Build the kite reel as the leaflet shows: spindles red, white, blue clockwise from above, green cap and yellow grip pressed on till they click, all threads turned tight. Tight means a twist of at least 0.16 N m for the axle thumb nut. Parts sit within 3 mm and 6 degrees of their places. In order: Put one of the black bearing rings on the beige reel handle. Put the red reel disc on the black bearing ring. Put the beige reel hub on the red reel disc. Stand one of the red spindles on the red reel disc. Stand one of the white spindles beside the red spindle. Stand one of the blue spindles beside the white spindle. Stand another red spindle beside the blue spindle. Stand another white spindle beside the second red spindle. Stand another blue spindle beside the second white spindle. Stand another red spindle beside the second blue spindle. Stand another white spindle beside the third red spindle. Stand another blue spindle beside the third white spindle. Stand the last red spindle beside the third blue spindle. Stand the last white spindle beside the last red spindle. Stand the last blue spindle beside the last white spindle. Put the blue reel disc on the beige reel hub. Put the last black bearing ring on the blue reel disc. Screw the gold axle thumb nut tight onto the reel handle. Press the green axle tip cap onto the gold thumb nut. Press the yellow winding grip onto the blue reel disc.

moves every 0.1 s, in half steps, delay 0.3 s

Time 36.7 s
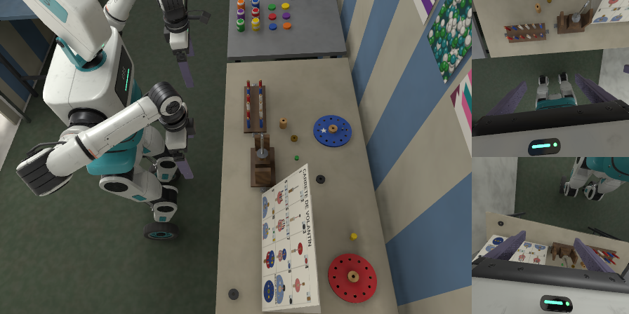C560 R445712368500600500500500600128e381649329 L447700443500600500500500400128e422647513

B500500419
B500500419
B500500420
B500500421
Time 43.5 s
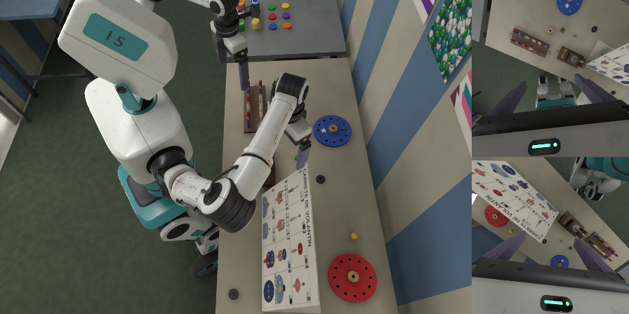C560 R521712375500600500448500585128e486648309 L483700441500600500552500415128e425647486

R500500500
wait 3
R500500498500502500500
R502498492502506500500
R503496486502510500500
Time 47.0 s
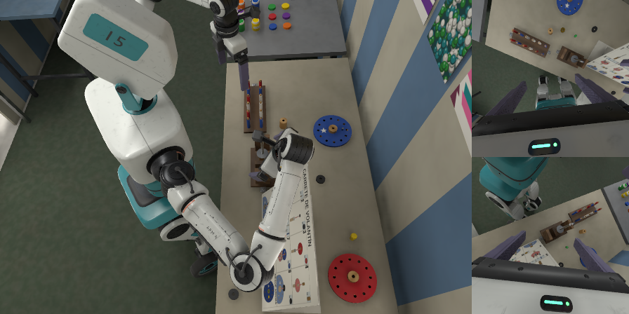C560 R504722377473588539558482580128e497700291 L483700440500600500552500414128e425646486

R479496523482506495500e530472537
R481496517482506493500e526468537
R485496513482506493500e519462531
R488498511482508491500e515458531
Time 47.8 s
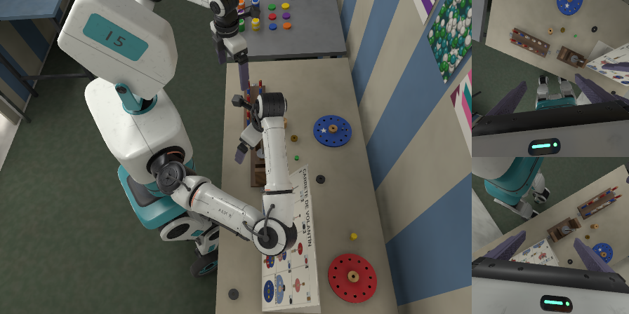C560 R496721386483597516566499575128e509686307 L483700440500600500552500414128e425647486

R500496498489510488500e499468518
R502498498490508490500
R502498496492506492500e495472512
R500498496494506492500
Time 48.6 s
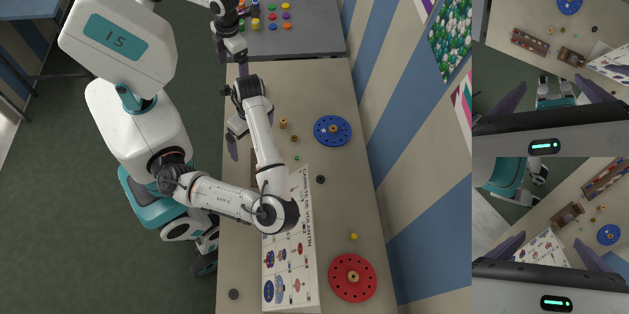C560 R495720385499600501575500566128e509674314 L483700440500600500552500414128e425647486

hold
R498494496500504500500 L502498504
R498490490502508500500 L504500510500504500500
R495498478502518502500e487504473 L507518524500508500500
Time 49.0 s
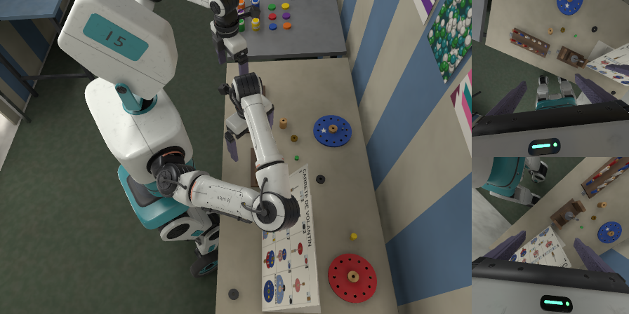C560 R496720385500600500575500566128e509674314 L483700440500600500552500414128e425647486

R492510464502528504500e480514455 L512540538500512500500
R492520456504534506500 L518560549500518500500
R490526454504538506500 L521574555500522500500
R490528454502538508500 L521580557500524500500
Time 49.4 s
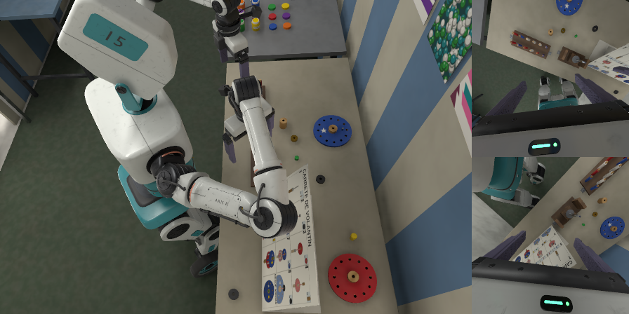C560 R495719380499600502583500555128e507675308 L485704445500600500547500412128e425649490

R490528456500536508500 L521580559500522500500e502540538
R490530456500536508500 L521582557500522500500e501540532
R490532454500538506500 L521582555502522500500e503544532
R492532454500538506500 L520582555502522498500e503546530
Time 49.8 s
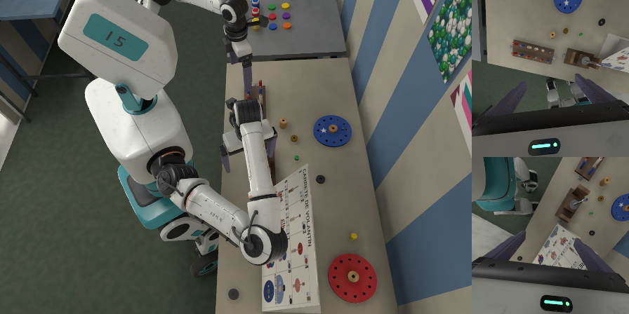C560 R492725370494600505595504530128e501684296 L489721458500600499531500405128e427659499

R492530456500538508500 L519582555500524498500e503546528
R490530456500536508500 L519584555500524500500e503548524
R490532458500536508500 L518582553500522500500e505546520
R492532458500536510500 L516578547500520500500
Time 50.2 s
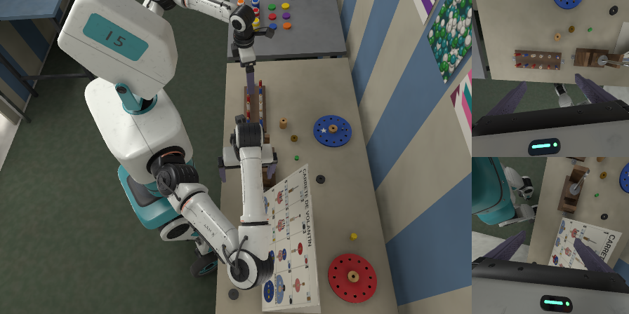C560 R490732361491599509600509501128e491695286 L494739470500600500514500401128e428669505

R492532456498536510500 L514570539502518498500
R490532456498536508500 L509552526502512498500
R490532458498536508500 L505532512500506500500
R490532458498536510500e429528479 L502514504
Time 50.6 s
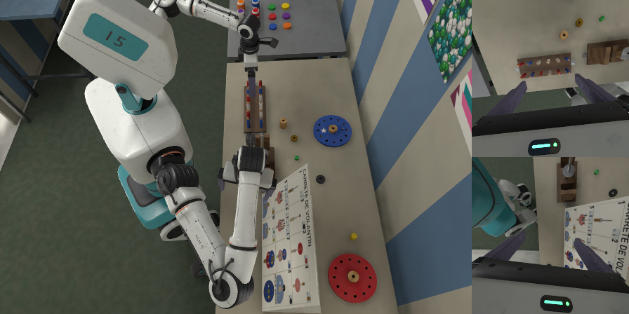C560 R488739351487598512595516474128e479707278 L498757480500600500498500400128e429679509

R492534456496538510460e421512478
R492532456496538510460e417498480
R490532458496536510460e417488484
R492532458496534510500e419476488
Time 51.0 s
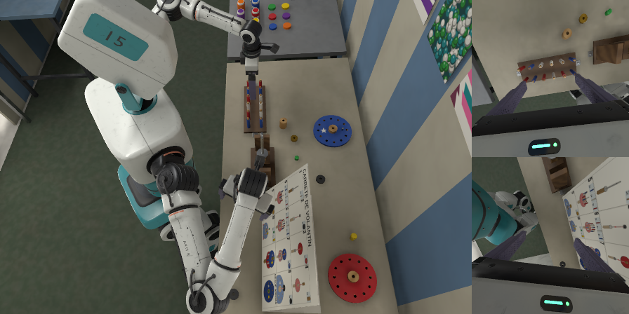C560 R486747342484597516582522448128e462714273 L498761482499600500495499400128e430682510

R492532458496536510460e422470492
R492534458496536510460e430460497
R492534458496536510468e440462503
R492532458495536512500e452480502
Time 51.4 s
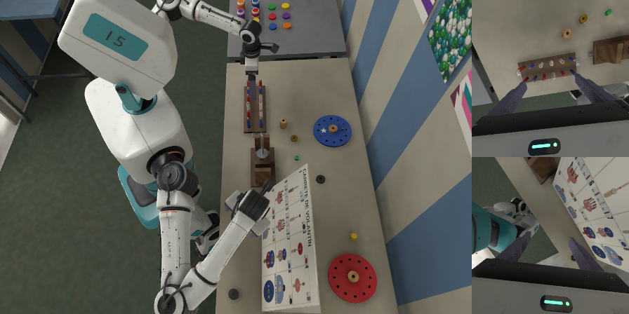C560 R484754333480596519563527427088e444709271 L498761482500600500495500400128e430682510

R490534458495536512500
R492534460495536512500
R492532458495534512500
R490534458495534512500
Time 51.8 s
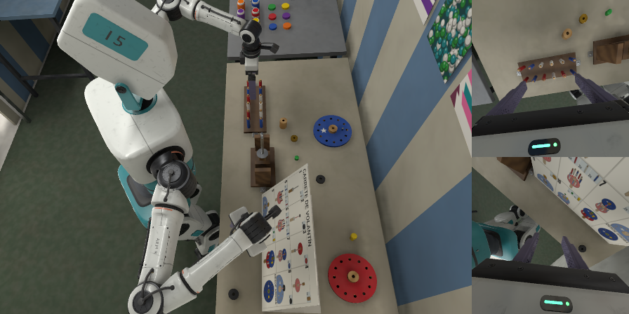C560 R482762324477595522538530412056e433704271 L498761482500600500495500400128e430682510

R490534458495534512500e478498505 Le500498500
R492534460493534514500e486500503
R492534460493536514500
R492534460493534514500
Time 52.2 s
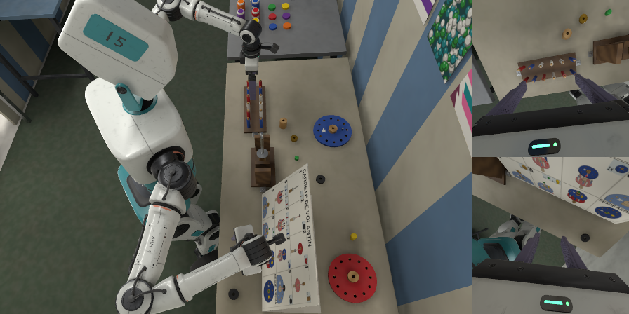C560 R480769315473593525510529405056e427702272 L498761482500600500495500400128e429682510

R492534458493534514500
R492534458493534514500
R490534460491534514500e500502500
R492536460491534514500e504504498
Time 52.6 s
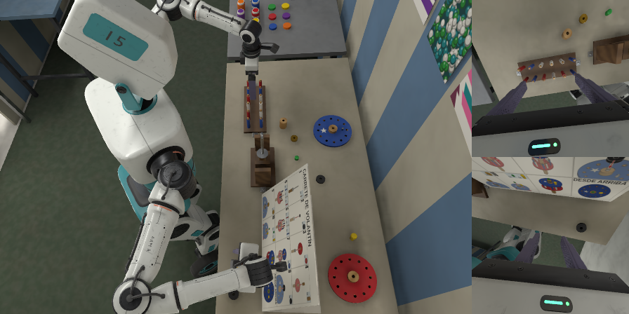C560 R478777306470591528481524405056e426701273 L498761482500600500495500400128e430682510

R492536460491532516500e508504498 Le500498500
R492536460491532516500
R492536462491532514500
R492534466491530514500
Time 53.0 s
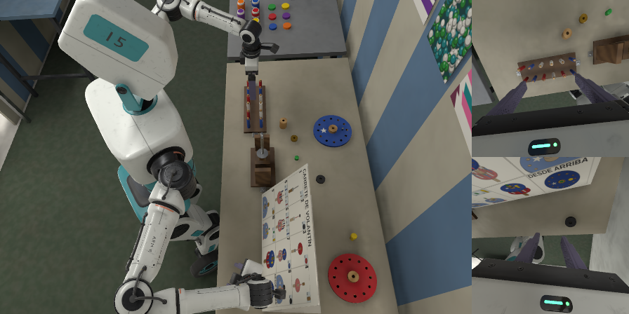C560 R476784297466589531455514412056e427702272 L498761482500600500495500400128e429682510

R495530470491526514500
R497524480494518508500
R498518492496508504500
R500508498e502508500
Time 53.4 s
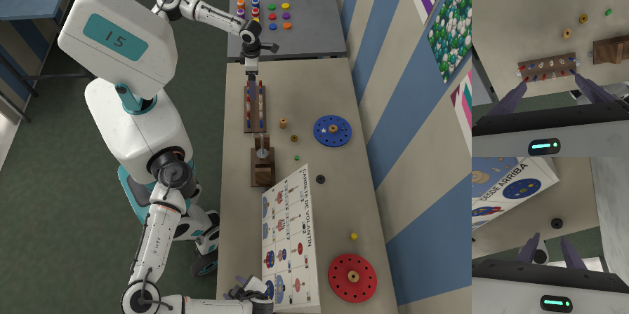C560 R474792289463587534435503424056e431702272 L498761482500600500495500400128e430682510

hold
R500500500
hold
R500500500500502500500
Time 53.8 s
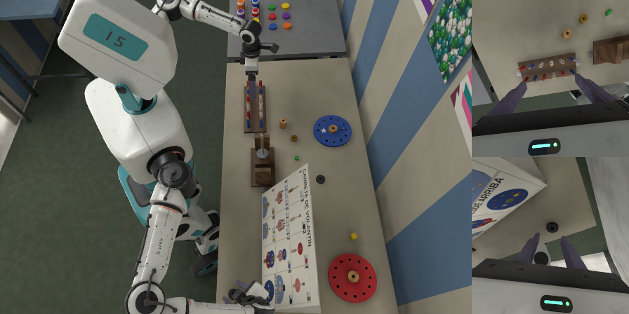C560 R474794288463586534432500426056e431703272 L498761482500600500495500400128e430682510

R500500500
R500500500500500500500
hold
hold
hold
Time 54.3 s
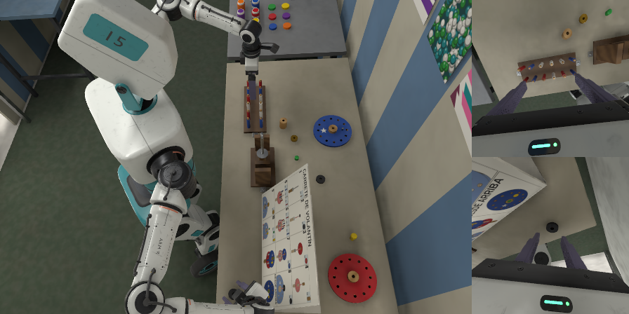C560 R474794288463587534432500427056e431703272 L498761482500600500495500400128e430682510

R496510500
R492522500
R496532500
R500538500
R500530500
R500518500
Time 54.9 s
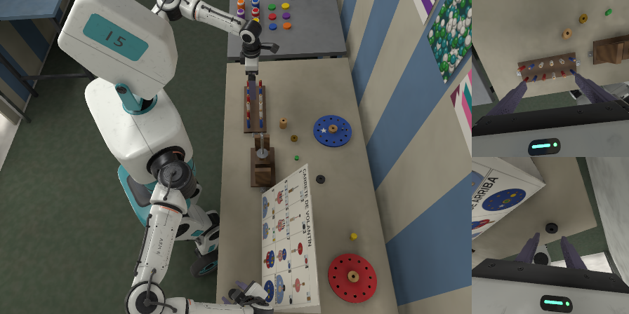C560 R473797288463586534432500427056e432704271 L498761482500600500495500400128e430682510

hold
hold
R500500500500500500470
hold
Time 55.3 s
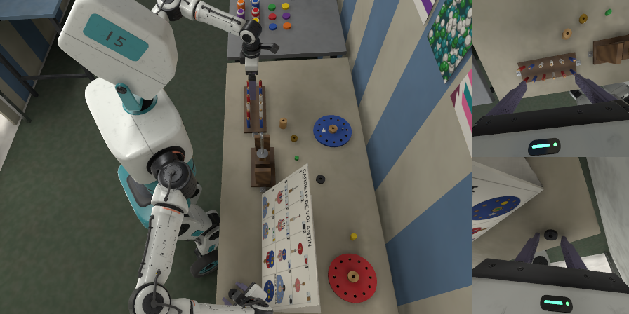C560 R473803288463586534432500426056e434706271 L498761482500600500495500400128e430682510

hold
hold
hold
hold
hold
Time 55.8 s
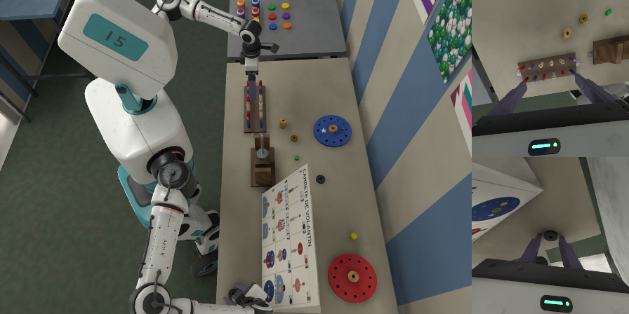C560 R473803288463586534432500426035e434706271 L498761482500600500495500400128e430682510

hold
R500488500e488504503
R500472504e484496503
R505452520500494498500e488482501
R510436540500490498500e492474500 Le498506500
R513430561500488500500e502478498
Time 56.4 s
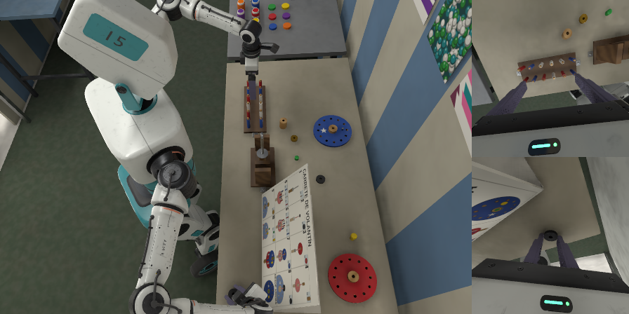C560 R473801289463587534432500427035e432706272 L498761482500600500495500400128e430681510

R515432573500486500500e512484497
R518436579500486500500e520492495
R520438583500486500500e532494497 Le500502500
R520440585500486500500e542498498
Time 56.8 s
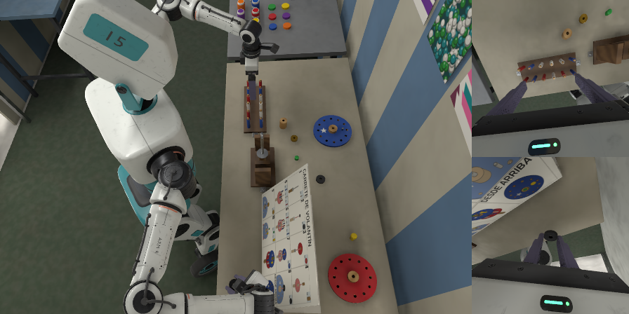C560 R475788298462588530438500422035e432701271 L498761482500600500495500400128e430682510

R520442585502486500500e556504495
R520444585502486500500e568504497
R520446587502486500500e580506500
R520448589502486500500
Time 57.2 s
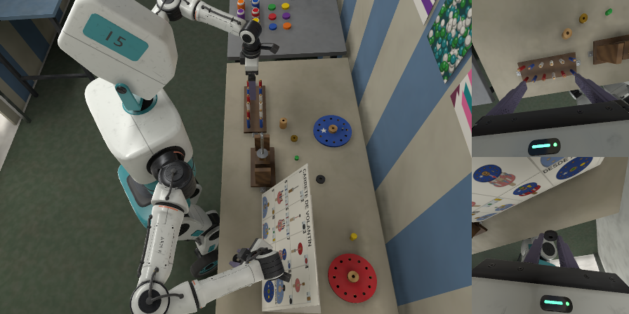C560 R480774316460588525447500415035e441701270 L498761482500600500495500400128e430682510

R520448587500486500500
R520450587500486502500
R520452589502486502500
R522452591502486500500
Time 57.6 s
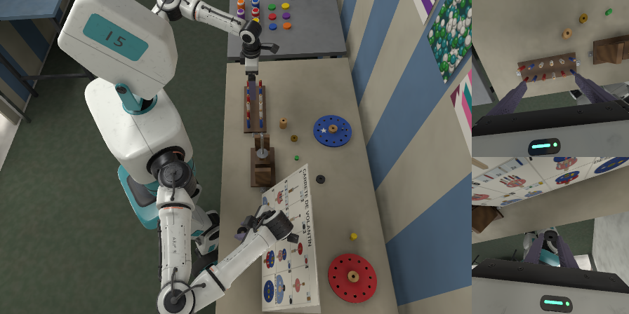C560 R485762335458588520457500410035e460701272 L498761482500600500495500400128e430682510

R522452591502488500500
R520454591502488502500
R522456591502486502500
R522458591502486500500
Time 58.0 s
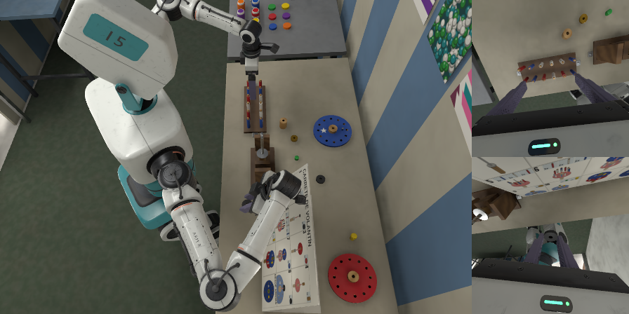C560 R489751355456588515467499406035e486700282 L498761482500600500495500400128e430682510

R522458593502486500500e580480592
R522460593502486502500e570476597
R522464595502488502500e561476603
R522468595502488502500e551480606
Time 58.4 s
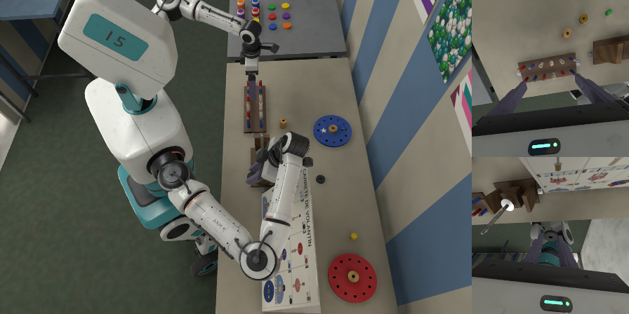C560 R494742375453588510477500403035e506698301 L498761482500600500495500400128e430682510

R522474595502486500500e541482606
R520486587502488500500e528484593
R517500571502490500500
R512514544502494500500
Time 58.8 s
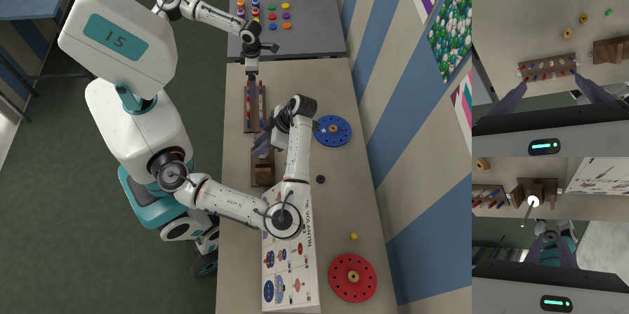C560 R500734396451587505488499401035e518693324 L498761482500600500495500400128e430682510

R507522518
R502516504
hold
hold
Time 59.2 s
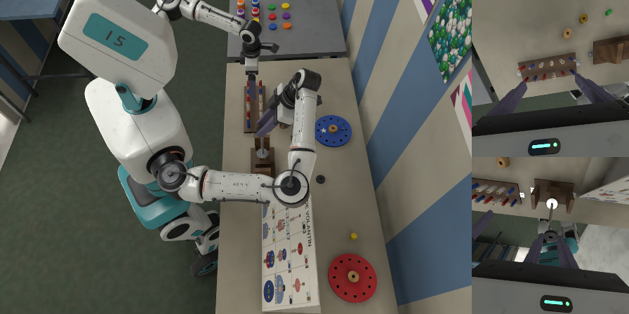C560 R503734409450587502495500400035e521692335 L498761482500600500495500400128e430682510

hold
hold
hold
hold
R498508500
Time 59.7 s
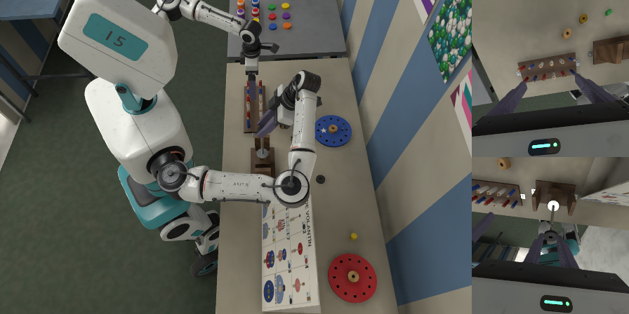C560 R503736409450587503494500400035e521693335 L498761482500600500495500400128e430682510

R498516502
R498520502
R500522500
R500532500
R500540500
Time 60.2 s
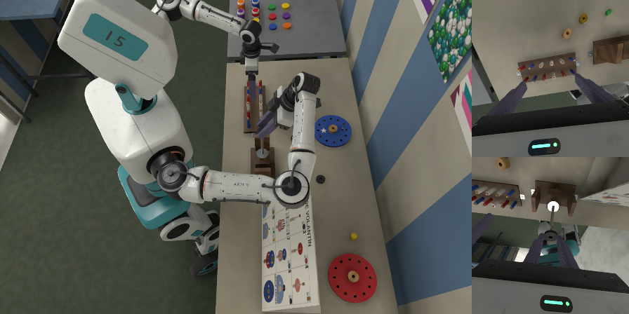C560 R502739409450587503494500400035e521694335 L498761482500600500495500400128e430682510

R500536500
R500526500
R500514500
hold
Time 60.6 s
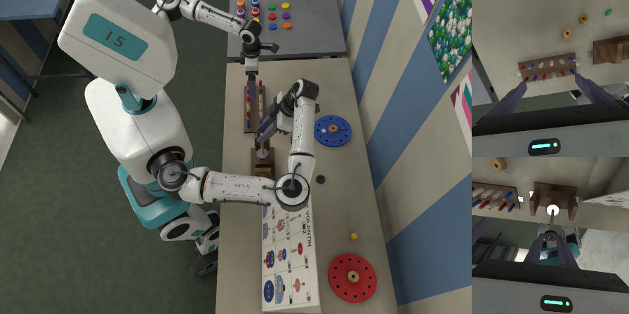C560 R502746409450587503494500400035e521697334 L498761482500600500495500400128e430682510

hold
R500508500
R500522500
R500542500
R502558500
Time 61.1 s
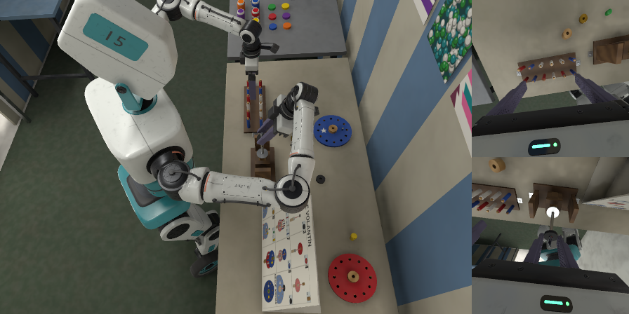C560 R502748409450587503494500400035e521698334 L498761482500600500495500400128e430682510

R502568500
R500572500
R500566500
R500556500
